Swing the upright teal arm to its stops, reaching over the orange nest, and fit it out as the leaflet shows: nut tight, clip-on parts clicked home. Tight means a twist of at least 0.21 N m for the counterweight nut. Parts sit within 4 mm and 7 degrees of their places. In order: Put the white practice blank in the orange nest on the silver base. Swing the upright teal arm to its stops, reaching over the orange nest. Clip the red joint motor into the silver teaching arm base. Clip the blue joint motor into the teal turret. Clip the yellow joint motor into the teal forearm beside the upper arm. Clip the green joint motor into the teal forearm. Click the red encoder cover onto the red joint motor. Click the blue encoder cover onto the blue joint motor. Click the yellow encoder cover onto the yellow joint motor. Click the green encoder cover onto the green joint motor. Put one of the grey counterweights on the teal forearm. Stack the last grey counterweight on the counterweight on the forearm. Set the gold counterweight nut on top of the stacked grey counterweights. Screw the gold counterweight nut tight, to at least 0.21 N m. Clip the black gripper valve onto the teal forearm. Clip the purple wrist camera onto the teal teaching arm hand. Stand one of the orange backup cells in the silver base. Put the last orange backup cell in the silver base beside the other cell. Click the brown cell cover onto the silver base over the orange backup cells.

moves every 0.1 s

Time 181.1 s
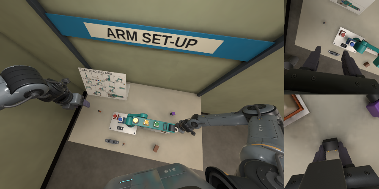C568 R583736260500600500543500590035e628604266 L415637287500600500600500504055e372544233

R499480501501497501500
R496468504502486507500
R491459506504474512500e528468479
R488457509507468514500
R484460511508466514500
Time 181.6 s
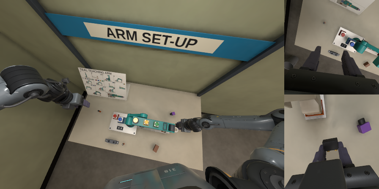C568 R578716264482598504504497600035e639590258 L415636287500600500600500504055e372544233

R482463512511466514500
R483465512513467515500
R484466511515468514500
R484467512516468513500
R484468512518469513500
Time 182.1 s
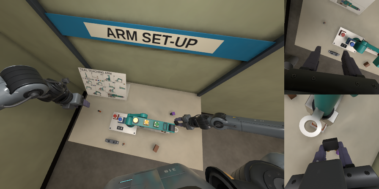C568 R569697270454588509450466579035e647578246 L415636287500600500600500504055e372544232

R484469511520470513500
R485469511523471512500
R484469512524473512500
R484469511525474512500
R485469511527475511500
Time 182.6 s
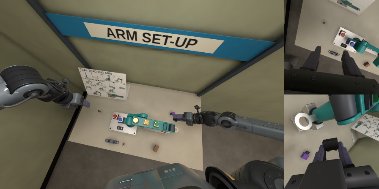C568 R560679276429569514434428522035e650573239 L415636287500600500600500504055e372544232

R485469510529477511500
R484469509530479511500
R484468507531481510500
R484467505532482510500
R482467502533484510500
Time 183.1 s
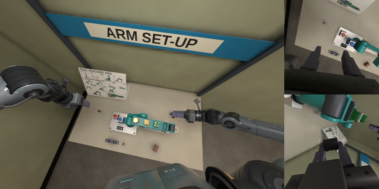C568 R552661280412544517453425453035e650570236 L415636287500600500600500504055e372544233

R480467499534486510500
R480470490535488510500
R480475481535490510500
R481484471536492509500
R484494464535494509500
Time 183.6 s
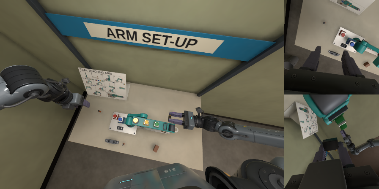C568 R541648270403515519477468408035e650572237 L415636287500600500600500504055e372544233

R487501465531496508500
R489507470526498507500
R493510482517499505500
R497511492509500502500
R499507498
